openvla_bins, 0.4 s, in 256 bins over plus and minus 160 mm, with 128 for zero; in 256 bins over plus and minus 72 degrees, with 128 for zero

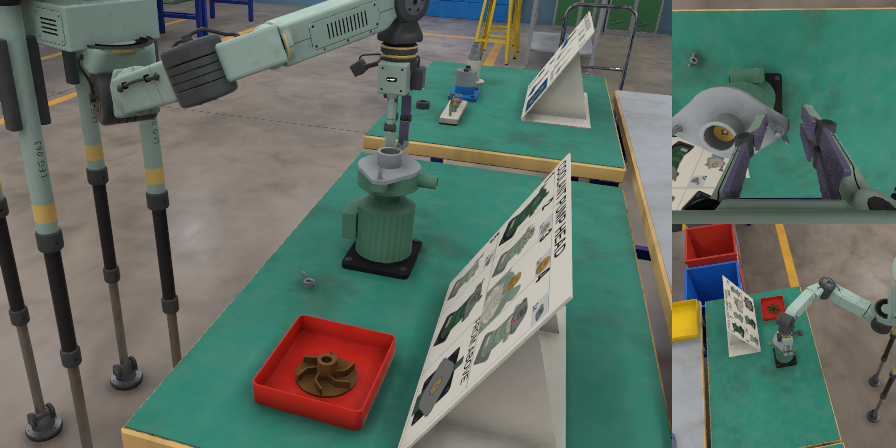R 106 -154 1184, -2 90 44, 32 -41 85, 43. Base. Camera 585, 3 -90 -44

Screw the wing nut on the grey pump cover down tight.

137 133 118 128 116 122 91 128 128 128
